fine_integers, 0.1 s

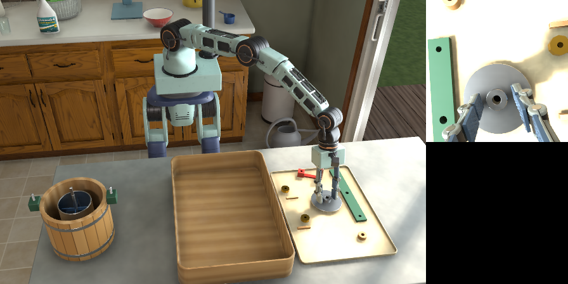R 626 457 41, 26 5 -97, 17 -99 -1, 46. Base. Camera 1631 -83 1092, -79 11 -61, 14 99 0
62551,45712,4078,-30767,-2611,-4062,4621,0,0,0

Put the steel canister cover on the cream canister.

62531,45719,3861,-30751,-2612,-4060,4621,0,20,0
